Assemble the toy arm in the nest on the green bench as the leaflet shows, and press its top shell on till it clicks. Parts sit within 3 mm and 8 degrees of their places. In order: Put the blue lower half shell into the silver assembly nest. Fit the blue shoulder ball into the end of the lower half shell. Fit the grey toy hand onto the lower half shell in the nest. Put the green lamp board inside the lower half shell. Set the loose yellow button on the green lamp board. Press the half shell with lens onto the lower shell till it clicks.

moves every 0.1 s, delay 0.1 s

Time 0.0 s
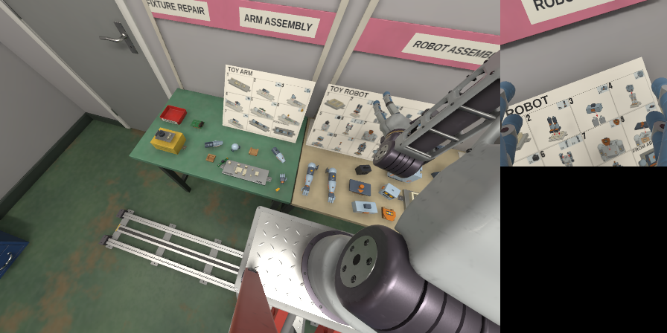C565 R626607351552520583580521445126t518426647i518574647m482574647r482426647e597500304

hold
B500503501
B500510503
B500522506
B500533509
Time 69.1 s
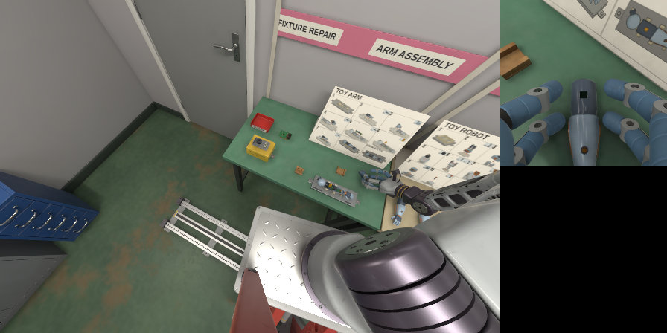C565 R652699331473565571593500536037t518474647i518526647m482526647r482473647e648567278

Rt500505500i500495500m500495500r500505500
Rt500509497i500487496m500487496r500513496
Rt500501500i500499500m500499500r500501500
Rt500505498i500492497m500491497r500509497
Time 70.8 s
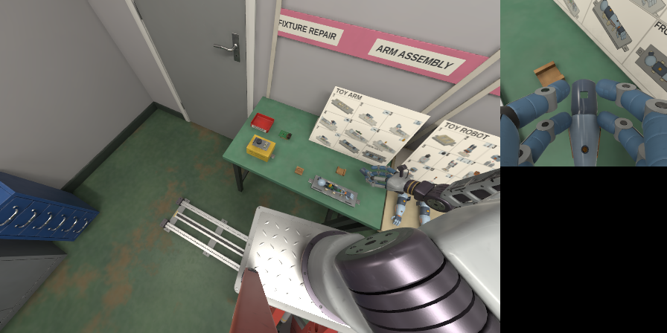C565 R642684328460565565585500553024t518480647i518520646m482521647r482479647e647553278

R442498482500472500500m500495498
R443500482500474500500m500495498
R447501484500477501500m500494498r500505498
R454501486500482501500
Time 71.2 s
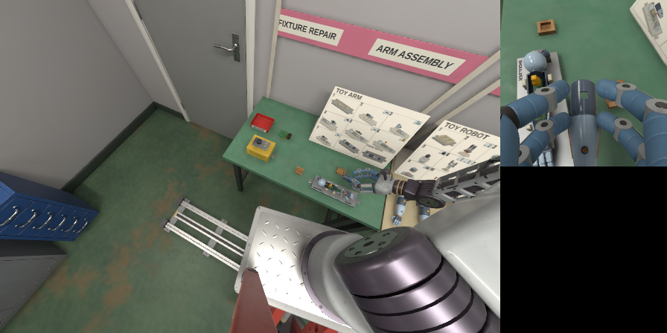C565 R619683320440565547561499579024t518480647i518520646m482521647r482479647e644549283

R461502488500486500500
R470503490500491500500
R479505493r500506499
R490504496
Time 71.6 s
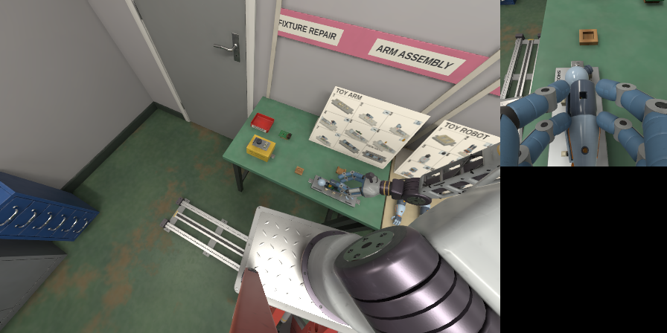C565 R604684316433564536547499588024t518480647i518520646m482521647r482479646e640549289

R496502499m500494498
R500500501500499500500
hold
Rm500494498r500507498
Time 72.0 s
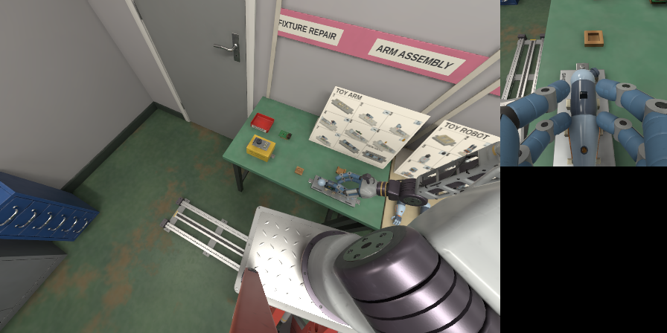C565 R603685315432564535546500589024t518480647i518520646m482520647r482479647e640550290

hold
R500501499500500501500
R500503499m500493498
R501505499500500502500r500508498
R501506500
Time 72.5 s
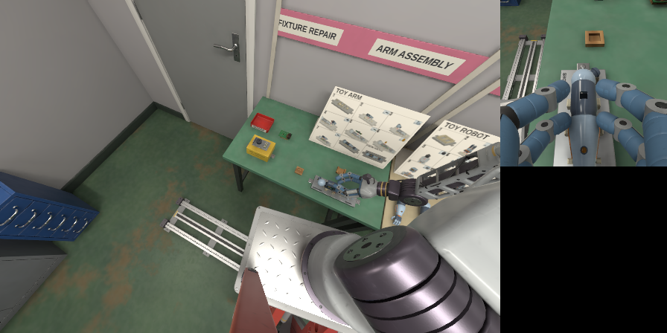C565 R603685315432564535546500589024t518480647i518520646m482520647r482479647e640551290

R500506500
R499506500
R500506500
R501506500
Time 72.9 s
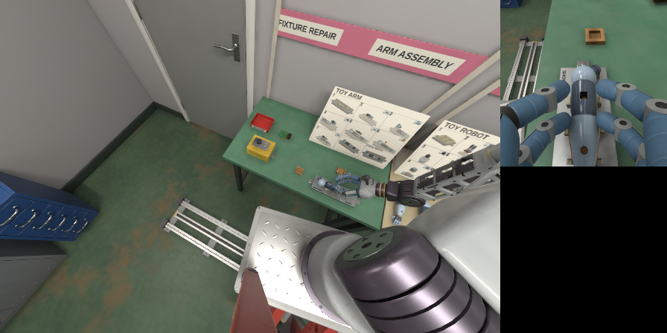C565 R603688315431563535546501589024t518480647i518520646m482520647r482479647e641554289

R500506500
R500505500r500508497
R500505500r500509497
R500504500
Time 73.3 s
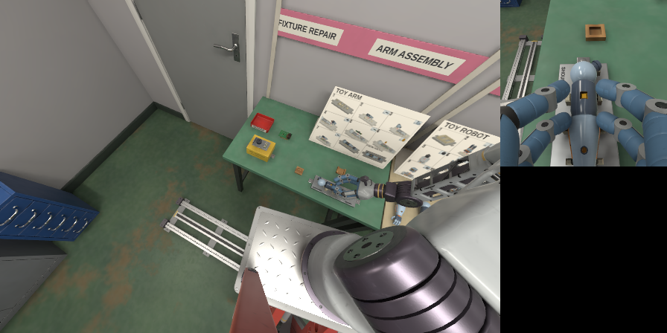C565 R603690315431563535546501589024t518480647i518520646m482520647r482479647e641556290

R500503500m500492498
hold
hold
R500502500
R500503500
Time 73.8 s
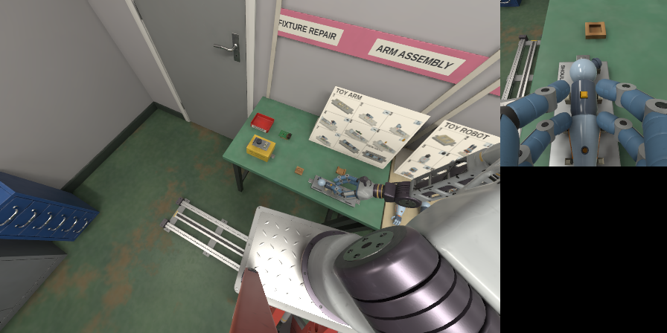C565 R603691315431563535546501589024t518480647i518520646m482521647r482480647e641557290

R500504500
R500505500m500491498
R500506500r500509498
R500506500
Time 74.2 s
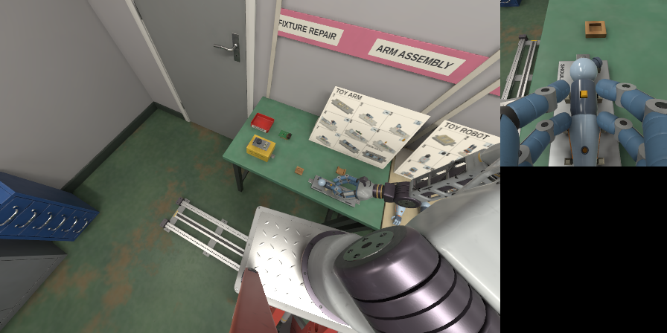C565 R603692315431563535546500589024t518480647i518520646m482521647r482480646e641558290

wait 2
Rm500490498
Rr500511497
hold
R499503500m500489497
R499501500
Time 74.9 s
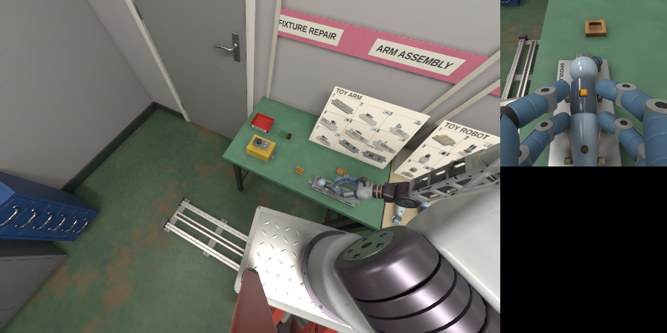C565 R603692315431563535546501589024t518480647i518520646m482521647r482479647e641558290

R499500500t500496500i500504500m500493497r500507498
R499500501t500493500i500508500m500497498r500503498
R499500501t500493500i500508500m500500498r500500498
Rm500501498r500499498
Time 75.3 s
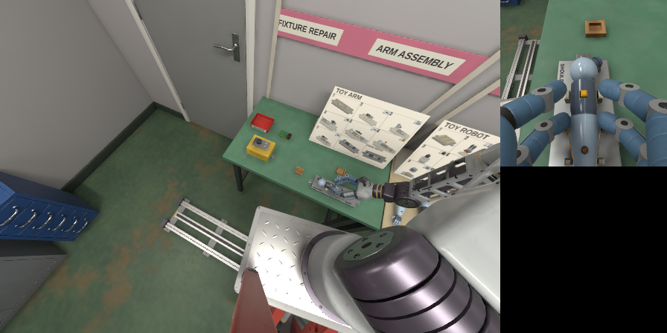C565 R603692315431563535546501589033t518475647i518524646m482522646r482479646e641558290

R500496500t500498500m500502499r500498499
R500488500m500502500r500498500
R502478499t500498500i500502500m500506501r500494501
R504471498t500494500i500506500m500510501r500490501
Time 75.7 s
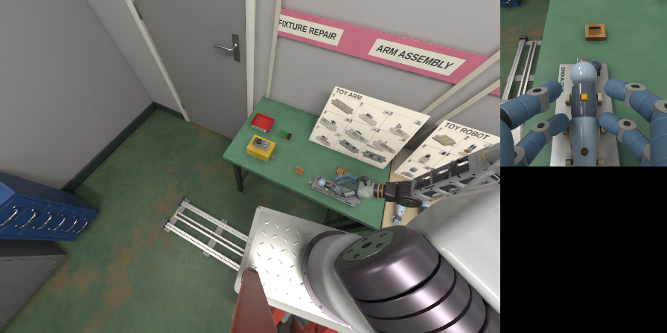C565 R603689315431563535546500589040t518472647i518528646m482524645r482477645e641556290

R507469496t500491500i500509500m500513501r500487501
R510472494t500492500i500509500m500511501r500489501
R511477494i500506500
R510482495
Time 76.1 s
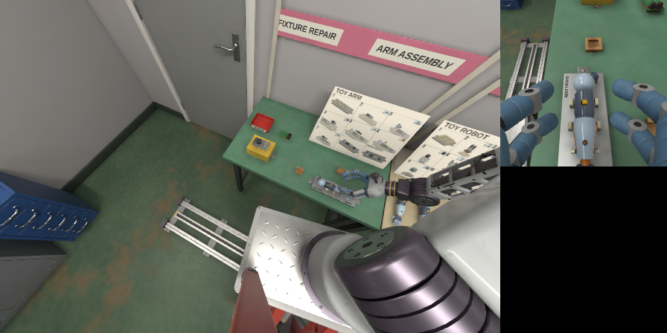C565 R606677313431563536546500589057t518464647i518536647m482536647r482464646e641545287

R507488497t500499500i500501500
hold
hold
R500500500
